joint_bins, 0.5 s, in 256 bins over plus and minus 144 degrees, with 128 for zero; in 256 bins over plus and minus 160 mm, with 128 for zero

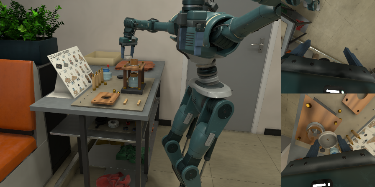R joints 82 75 -76 125 -96 99 -63, 368 -335 248, 6 -12 -99, 93 38 1, 58. L joints 26 118 -6 115 122 -98 20, 290 420 413, 0 0 -100, 0 100 0, 110. Torso joints 457. Base. Camera 631 1150 534, -22 -91 -34, -97 23 2

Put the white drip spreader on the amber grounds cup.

127 134 129 136 129 127 130 112 128 128 128 128 128 128 128 255 128 128 128 128
